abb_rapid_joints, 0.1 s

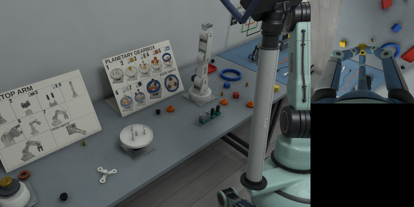R joints 22 18 85 5 67 -44, 475 -189 954, 1 0 -100, 94 34 1, 11, tips 0 -14 146, 13 8 146, -10 6 145. Torso joints 147. Base. Camera -595 687 1586, 79 -20 -58, -26 -97 -1
MoveAbsJ [22.4,17.6,84.7,4.7,66.6,-43.9], vmax, fine, tool0;
g_MoveTo 11.0;
Set_thumb [0.0,-13.6,146.3];
Set_index [13.5,7.6,146.0];
Set_middle [-9.9,5.8,145.4];
Set_torso [147.3];
Set_base [0.0,0.0,0.0];

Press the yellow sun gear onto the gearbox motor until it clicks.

MoveAbsJ [17.0,11.5,93.9,3.9,63.6,-38.6], vmax, fine, tool0;
g_MoveTo 0.0;
Set_thumb [0.0,-2.1,140.8];
Set_index [-1.4,-2.2,137.5];
Set_middle [2.8,-1.1,138.2];
